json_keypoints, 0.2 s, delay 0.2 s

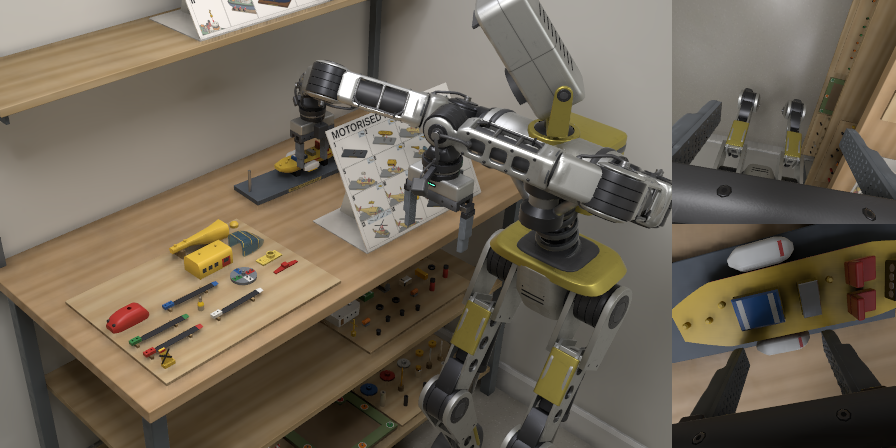R 47 -681 69, 0 -1 -100, -100 7 0, 68. L 403 2 322, 0 0 -100, 0 -100 0, 110. Base. Camera 1505 817 1200, -61 -59 -54, -70 71 2
{"right": {"points": [47.6, -680.2, 188.8, 91.0, -684.0, 68.7, 3.3, -677.6, 69.0]}, "left": {"points": [402.6, 1.8, 442.4, 402.7, -63.2, 322.4, 402.5, 66.8, 322.4]}, "base": [0.0, 0.0, 0.000]}

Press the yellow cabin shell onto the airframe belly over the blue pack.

{"right": {"points": [83.2, -669.9, 212.2, 126.1, -678.9, 92.1, 39.8, -662.2, 92.2]}, "left": {"points": [402.5, 1.8, 442.4, 402.6, -63.2, 322.4, 402.5, 66.8, 322.3]}, "base": [0.1, 0.0, 0.000]}
